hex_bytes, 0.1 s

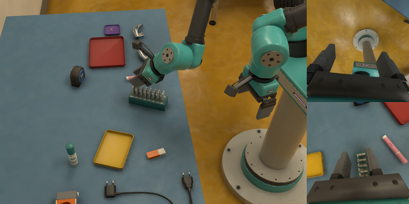R -52 907 933, -68 71 20, 29 0 96, 37. L 285 761 694, 0 100 0, -35 0 94, 94. Camera 1030, 1 74 67, 100 -1 0

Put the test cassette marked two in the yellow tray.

7B881685E7F5800808A20800800800800800800000
